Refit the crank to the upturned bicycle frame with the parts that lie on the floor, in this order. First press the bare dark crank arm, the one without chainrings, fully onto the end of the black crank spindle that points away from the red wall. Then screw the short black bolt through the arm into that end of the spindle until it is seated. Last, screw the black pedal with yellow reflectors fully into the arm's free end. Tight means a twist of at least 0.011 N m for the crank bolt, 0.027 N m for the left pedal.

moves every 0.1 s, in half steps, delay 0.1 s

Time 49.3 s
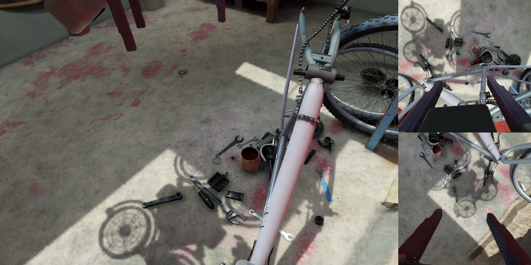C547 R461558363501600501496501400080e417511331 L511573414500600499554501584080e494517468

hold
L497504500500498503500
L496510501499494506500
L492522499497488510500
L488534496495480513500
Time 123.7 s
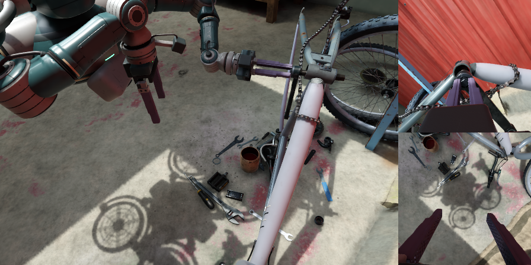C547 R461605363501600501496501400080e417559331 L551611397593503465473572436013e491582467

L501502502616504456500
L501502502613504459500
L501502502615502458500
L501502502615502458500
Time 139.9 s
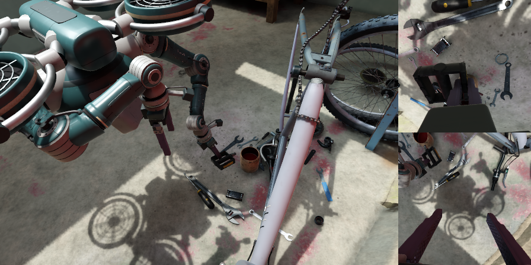C547 R461637363501600501496501400080e417591330 L496728415533594494450523583010e482634462

L522470489474530499500
L516468488476530500500
L513464491476530500500
L510458490477532502500
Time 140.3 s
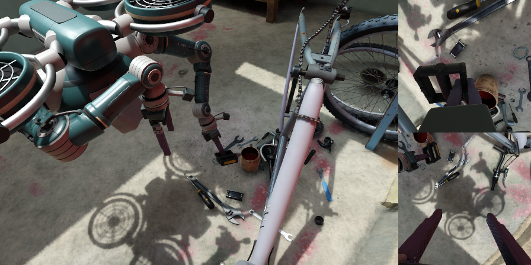C547 R461637363501600501496501400080e417591331 L500722413529591470468538587010e484625469

L509454491477532502500
L513444494477530502500
L517440496480530502500
L519448496484524502500
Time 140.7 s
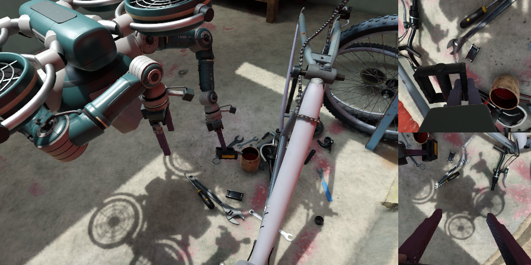C547 R461637363501600501496501400080e417591330 L502712412518585450488552584010e486615475

L519460496489516498500
L517466496492512499500
L515468497493510500500
L519466499492510499500
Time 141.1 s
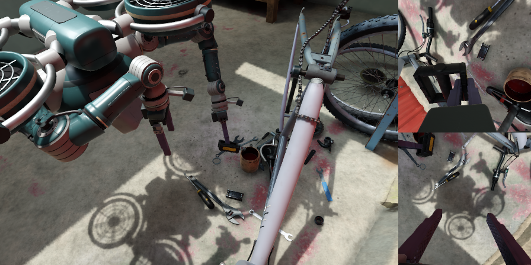C547 R461637363501600501496501400080e417590331 L506703411512581442498559581010e488608475

L523462501493510497500
L526458501493510497500
L529456499495508496500
L530456501495508496500
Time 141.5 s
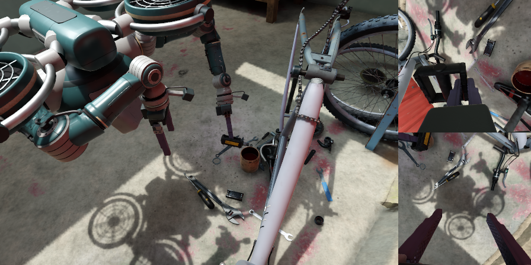C547 R461637363501600501496501400080e417590331 L510696411508578437505562578010e488603476

L534446500492510496500
L547428504491512491500
L559410510492510489500
L562404515494508487500
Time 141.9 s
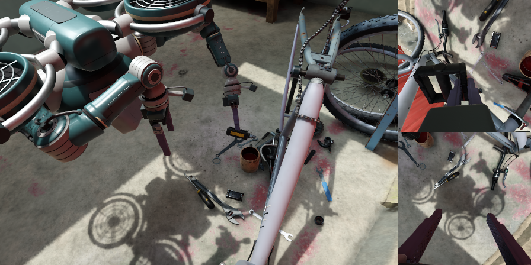C547 R461637363501600501496501400080e417590331 L519683412507574433513565574010e484600481

L559408517494506487500
L558414515495504489500
L553426512496502491500
L547450504497502492500
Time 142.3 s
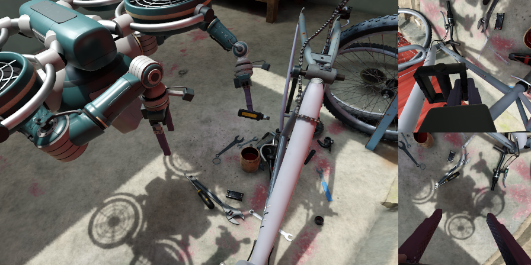C547 R461637363501600501496501400080e417591331 L531664416510571431522567571010e482598484

L539472497
L527486493
L515496494
hold
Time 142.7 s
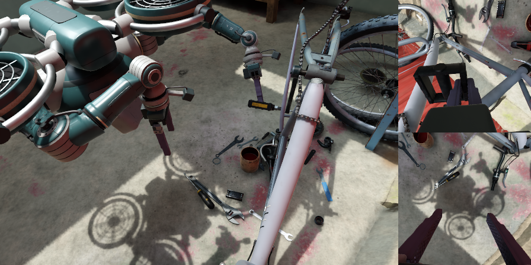C547 R461637363501600501496501400080e417590331 L538659415511570430524567571010e485598481

hold
L500500500
hold
hold
L502498499502500499500
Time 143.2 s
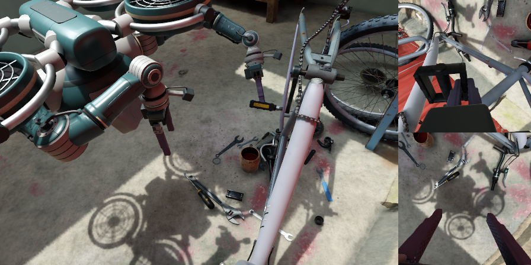C547 R461637363501600501496501400080e417590331 L538659415511570430524567571010e485598481

L503498500503500498500
L504498499505500497500
L506498498
L509498496500498497500
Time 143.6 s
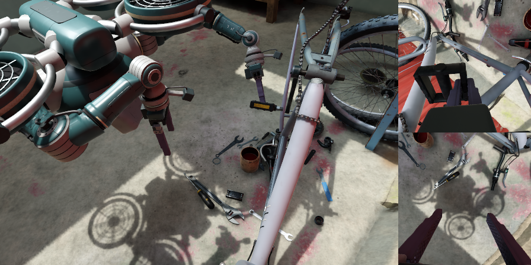C547 R461637363501600501496501400080e417590331 L539659415512572432525564573010e485598480

L510500497
L510500497
L509500499
L506500498
